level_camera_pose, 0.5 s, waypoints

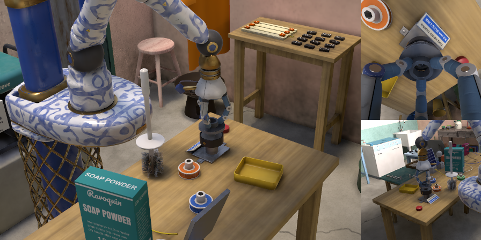R 59 768 1290, 1 100 0, 46 -1 89, 32, tips 0 -23 146, 21 12 146, -21 13 146. Base. Camera 1715, -2 51 86, 100 5 0
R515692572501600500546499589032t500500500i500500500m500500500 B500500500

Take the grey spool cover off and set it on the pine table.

R534684577501600501546499589016t500531481i463478471m537478471
